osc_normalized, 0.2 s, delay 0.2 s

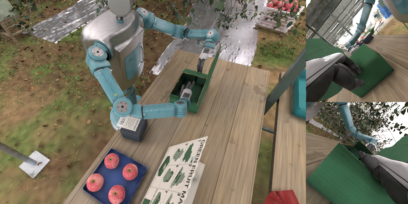R 557 -74 36, -1 46 -89, 0 89 46, 29, tips 53 104 74, 27 144 97, 4 153 102. L 570 142 103, 3 -32 -95, 1 95 -32, 20, tips 15 -30 125, 21 -64 125, 4 -65 125. Base. Camera 698 -720 810, -32 54 -78, 89 44 -6

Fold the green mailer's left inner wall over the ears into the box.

[0.000, 0.000, 0.000, 0.000, 0.000, 0.000, 0.40, -0.029, 0.010, -0.005, 0.000, 0.000, 0.000, 0.000, 0.000, 0.000, 0.000, 0.000, 0.000, 0.000, 0.000, 0.000, 0.41, 0.000, 0.006, -0.001, 0.000, 0.000, 0.000, 0.000, 0.000, 0.000, 0.000, 0.000, 0.000]
